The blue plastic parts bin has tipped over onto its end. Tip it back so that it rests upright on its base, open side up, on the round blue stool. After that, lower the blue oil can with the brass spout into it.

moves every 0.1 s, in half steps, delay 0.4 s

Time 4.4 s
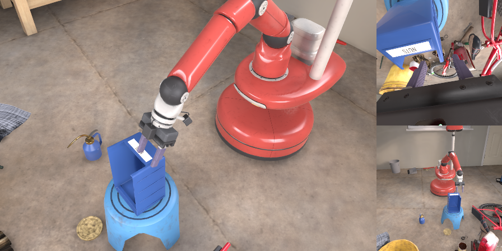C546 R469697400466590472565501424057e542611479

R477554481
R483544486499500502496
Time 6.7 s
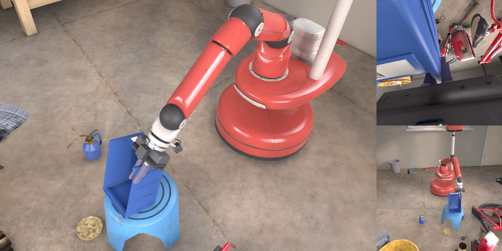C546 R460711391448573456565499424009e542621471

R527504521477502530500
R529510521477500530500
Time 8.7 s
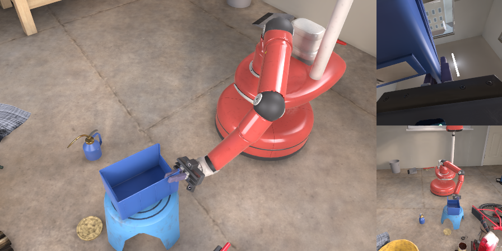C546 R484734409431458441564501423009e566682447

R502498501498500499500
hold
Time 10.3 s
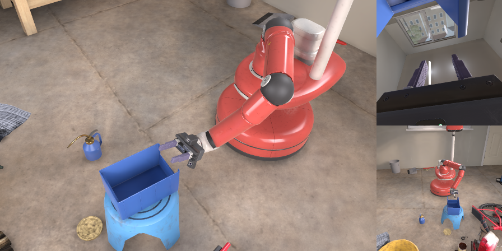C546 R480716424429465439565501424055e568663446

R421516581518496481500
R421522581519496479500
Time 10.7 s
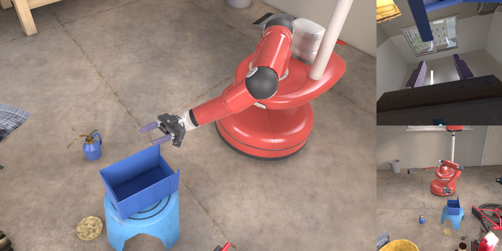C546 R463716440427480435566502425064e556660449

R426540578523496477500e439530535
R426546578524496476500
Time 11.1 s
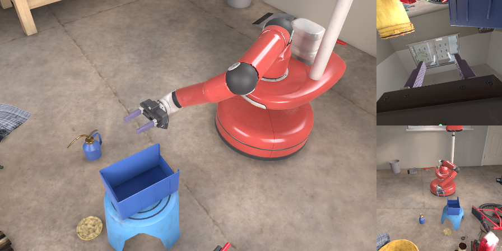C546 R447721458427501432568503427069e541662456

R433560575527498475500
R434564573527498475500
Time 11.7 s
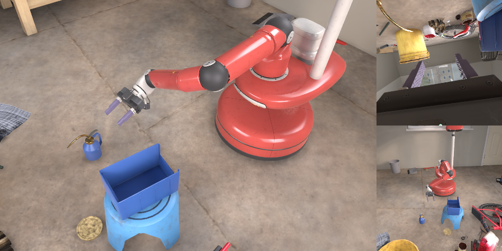C546 R424738482436539434572503431069e521671470

R448570564527496475500e456546587
R455562557523498477500e463544587
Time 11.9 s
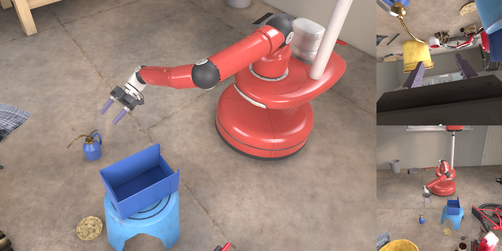C546 R417746490441551437574503433069e515675477

R468544541518498485500
R480528525511500491500
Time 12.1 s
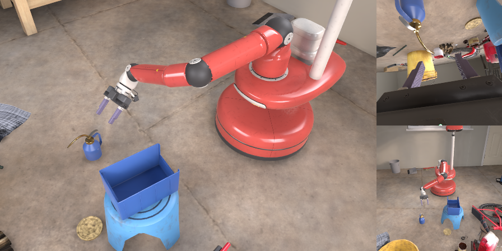C546 R411754497448563442575501434069e509680485

R491512509505500496500
hold
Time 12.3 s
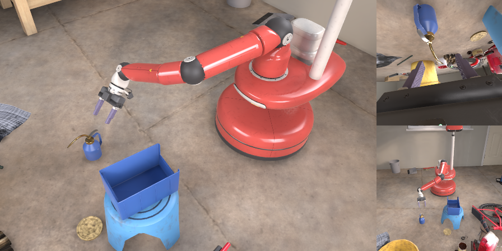C546 R405762504456573448577500436069e505685495

R500496500
hold
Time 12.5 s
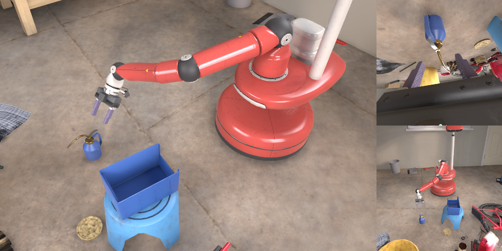C546 R402766508460578452577500436069e502689503

hold
hold
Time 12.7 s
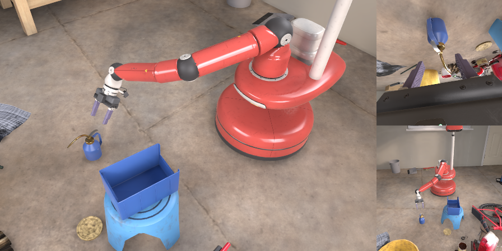C546 R402767508461579453577500436069e501690506

R501496498
hold
R501496498
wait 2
R500496500
hold
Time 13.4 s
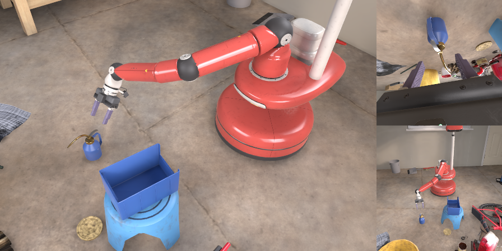C546 R402767508460579453577500436069e501690506

Re500508497
Re500512493
Re500512490
Re500512490
R501496498e500516490
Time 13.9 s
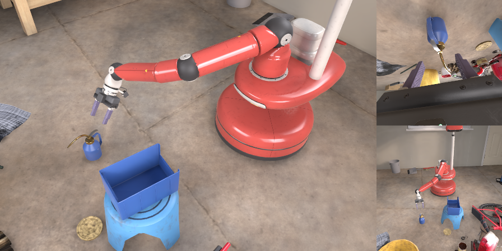C546 R402767508460579453577500436069e501690506

Re501518488
Re500520490
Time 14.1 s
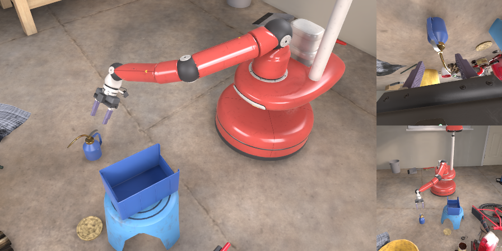C546 R402767508460579453577500436069e501691505

Re501520491
Re500516493
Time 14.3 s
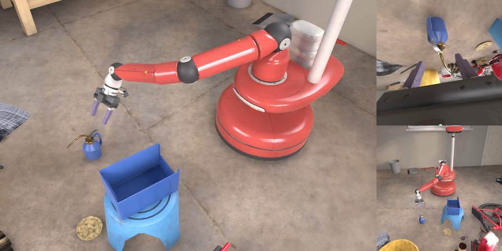C546 R402767508460579453577500436069e501692504

Re500518493
R502498501e500520493
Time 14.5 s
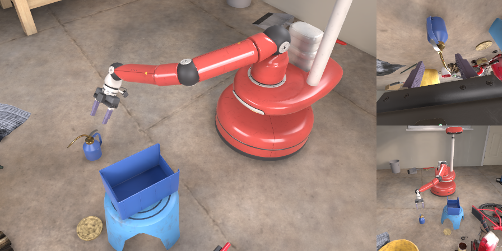C546 R402767508460579453577500436069e501694502

Re500520493
Re502520494
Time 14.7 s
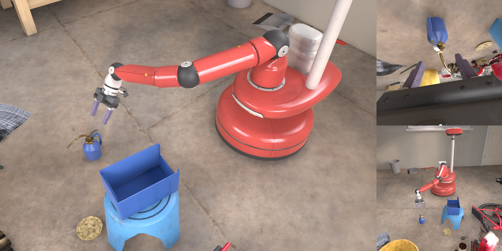C546 R402767508460579453577500436069e501696501

Re501518496
R500498500e502514497
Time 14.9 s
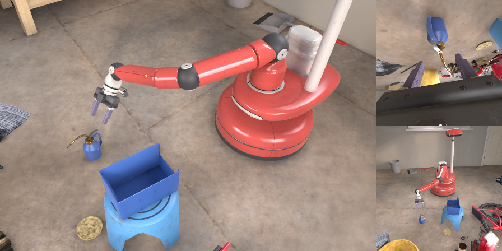C546 R402767508460579453577500436069e501698500

Re501514498
R500498500e500508500
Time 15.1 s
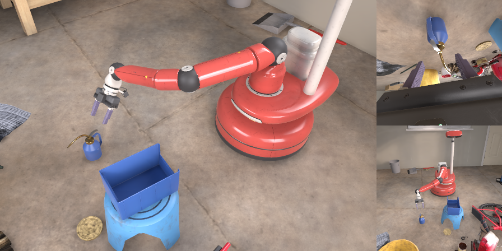C546 R402767508460579453577500436069e501699499

Re500506500
hold
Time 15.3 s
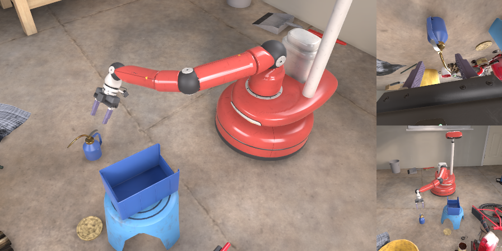C546 R402767508460579453577500436069e501701499

hold
hold
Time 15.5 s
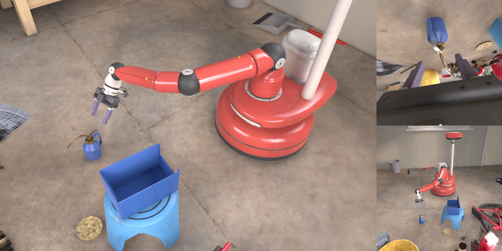C546 R402767508460579453577500436069e501702498

hold
R497508493
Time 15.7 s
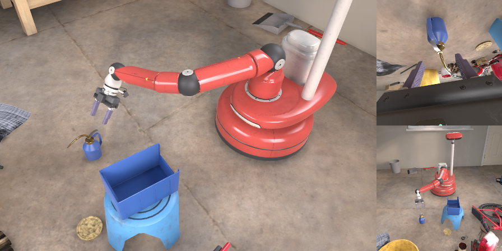C546 R402767508460579453577500436069e501703498

R490522486
R478542475
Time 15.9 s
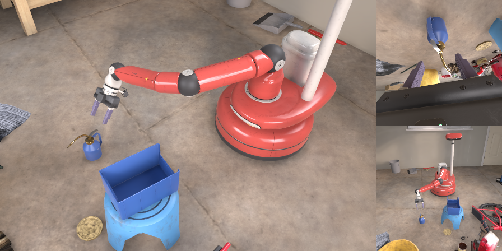C546 R402767508460579453577500436069e501703498

R470556467500500500497
R466562461
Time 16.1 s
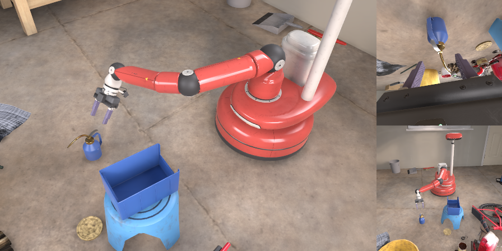C546 R402767508460579453577500436069e501703498

R466560461500500500495
R473554466
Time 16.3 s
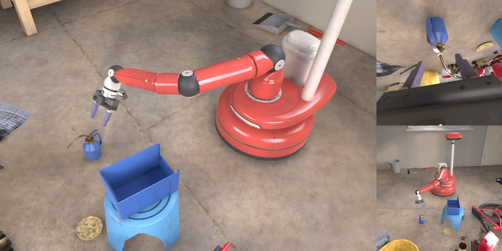C546 R400771506461579453577500436069e501704499

R480544473
R484528481
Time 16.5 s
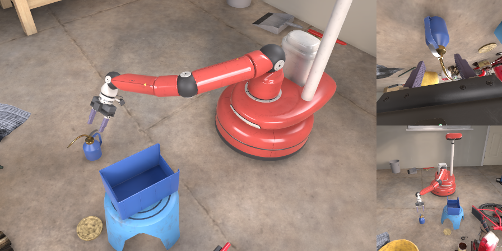C546 R397777502461579453577500436066e500708502

R491516489
R496506495
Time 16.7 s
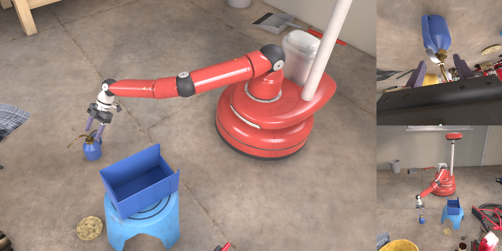C546 R393784498461579453577499436061e499713508

R500500497499500502497
R502498501499500502497
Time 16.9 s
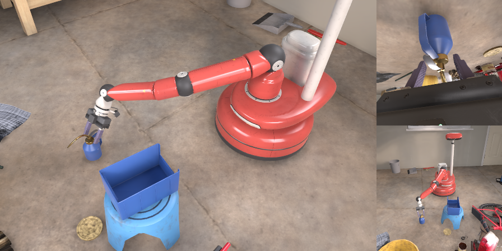C546 R391788496461579453577500436061e498717514

R503496500500500500460
R502496501500500500460
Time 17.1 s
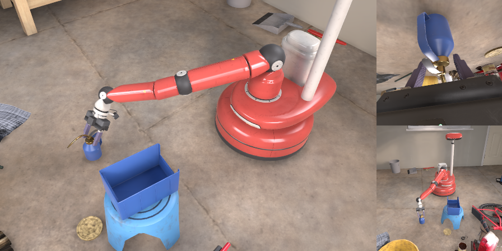C546 R390790495461579453577500436061e497719519

R502496501500500500460
R502498501500500500490
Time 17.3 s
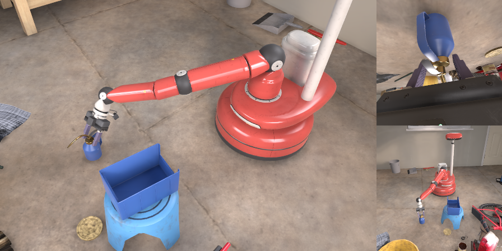C546 R390790495461579452577500436058e497720520

R502498501500500500490
R502498501500500500490
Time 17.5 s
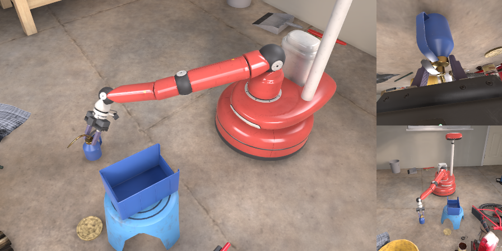C546 R390790495461579452577500436040e497720519

hold
hold
hold
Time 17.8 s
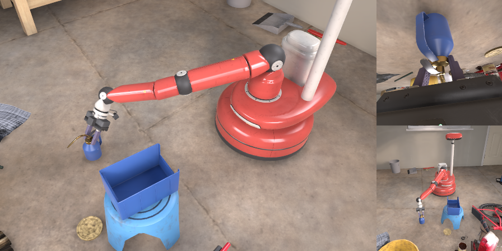C546 R390790495461579452577500436039e497720519

hold
R502492501
R504482501
R511462495
R515442489500502503500
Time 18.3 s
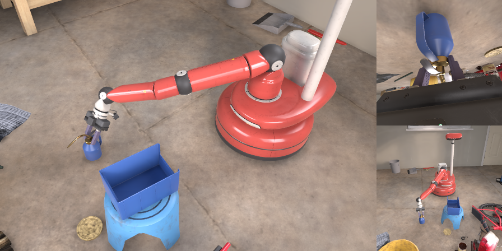C546 R390790495461579452577500436039e497720519

R527426480502504501500e525456405
R536416469500506500500
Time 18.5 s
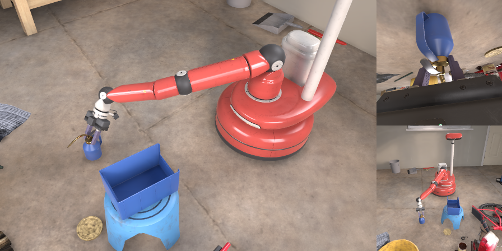C546 R390790495461579452577500436039e497720519

R543410459499506502500
R546410452499508502500
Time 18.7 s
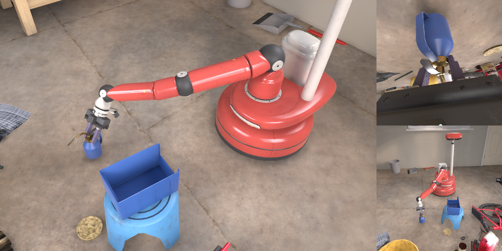C546 R391785494461579452577500436039e497717514

R550408447500508500500
R551406445500508500500
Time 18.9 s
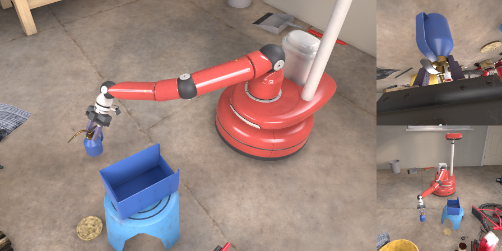C546 R394778492460579454576500435039e500712504

R549406444500508500500e559452429
R549406444500508500500
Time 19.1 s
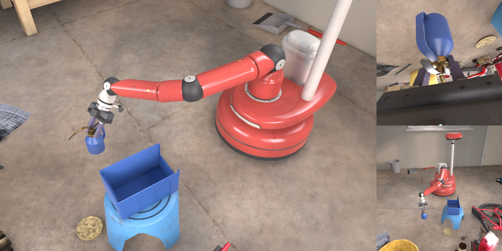C546 R399769488458579454574500433039e504706493

R551408445500508500500
R550406447499510502500
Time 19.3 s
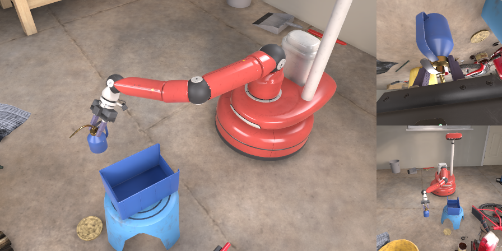C546 R404760482457579456572500430039e510699484

R550406447499510502500e564456454
R550408447500508500500
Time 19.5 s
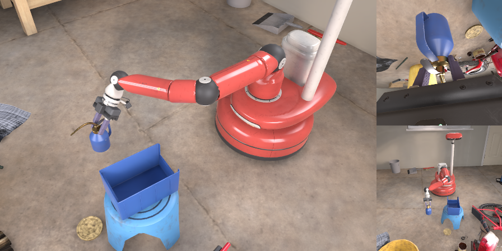C546 R409750476456579457570500428039e516693476

R548410446500508500500
R548408446499508502500
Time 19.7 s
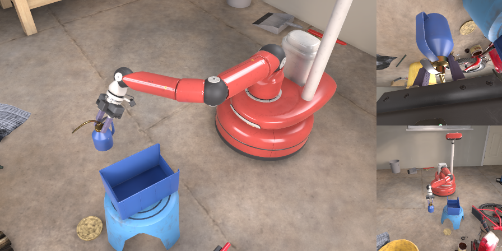C546 R415741471455579459567500426039e522688470

R550410447499508502500e563466473
R552416446500508500500e561474477
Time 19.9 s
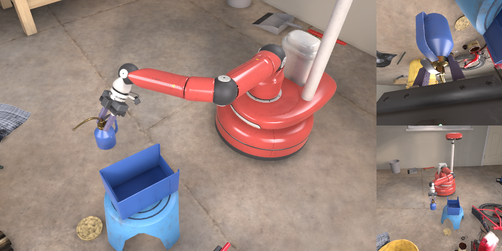C546 R420732465453579460565500424039e530682465

R556430441498508499500e563482476
R562444436497508500500e569486475
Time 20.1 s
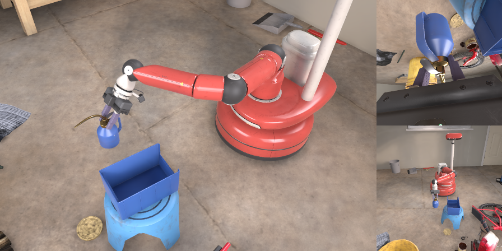C546 R425722459452579462562500422039e536678461

R568464431500508500500
R573480424500508500500
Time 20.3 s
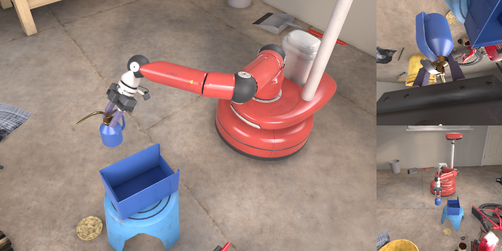C546 R430713453450579464560501420039e543673458

R576490424500510500500e577514474
R575496425500508500500e578522476
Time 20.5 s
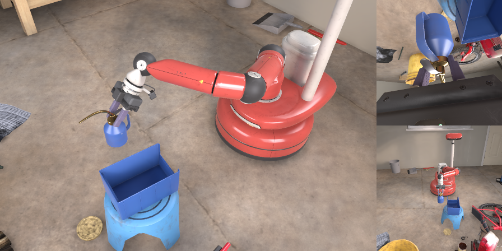C546 R436706447450579465557500418039e550671456

R566498434499506502500e566520483
R556496444497506500500e552516488
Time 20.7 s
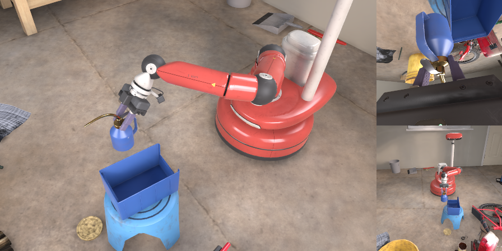C546 R444703439449579467555500416039e558670453

R539496462
R523496477500502500500
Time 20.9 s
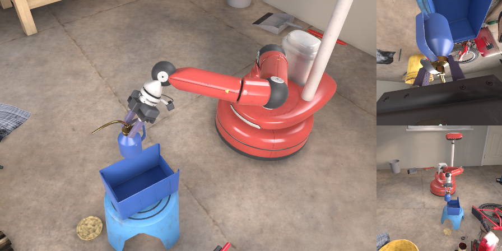C546 R452703430447579469552500414039e567671450

R511496491
hold
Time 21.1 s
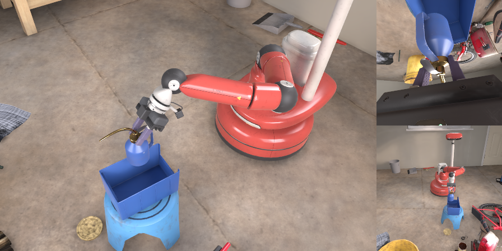C546 R459703423446579469550500413039e574673448

hold
hold
